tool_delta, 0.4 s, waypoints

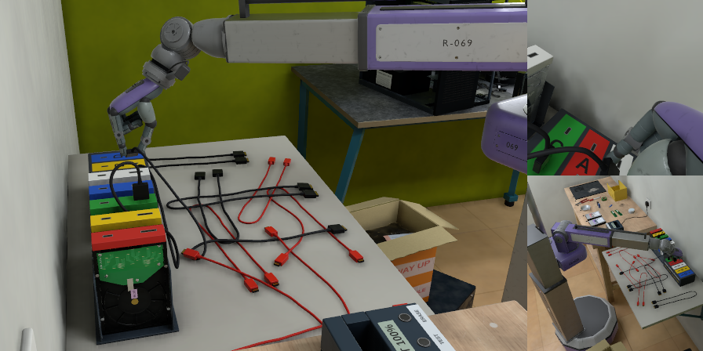R -243 460 1076, 5 99 -15, -96 1 -27, 1, tips 14 33 122, 17 65 123, 7 33 70, -8 29 63, -17 31 56. Base. Camera 604, 1 43 90, 100 -2 0

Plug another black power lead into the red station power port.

R513498521499554501499t508532483i503466486m500500500r499500500l500500500 B500500500
